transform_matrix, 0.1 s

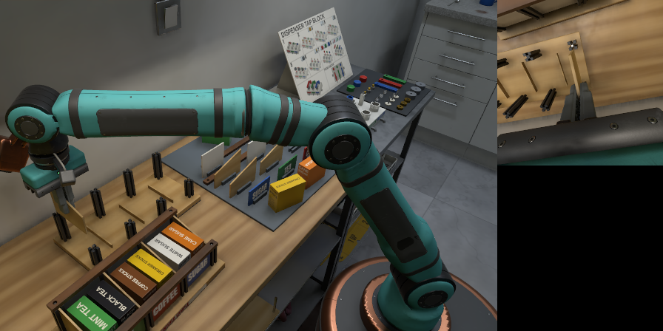R 690 630 165, 0 0 -100, -5 100 0, 3. Camera 21 881 780, 48 -62 -62, -77 -64 5
matrix: -0.999 -0.053 -0.005 0.690 -0.053 0.999 -0.002 0.630 0.005 -0.002 -1.000 0.165; gripper: 0.003

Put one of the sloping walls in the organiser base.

matrix: -0.998 -0.061 -0.006 0.687 -0.061 0.998 -0.003 0.630 0.006 -0.003 -1.000 0.159; gripper: 0.000
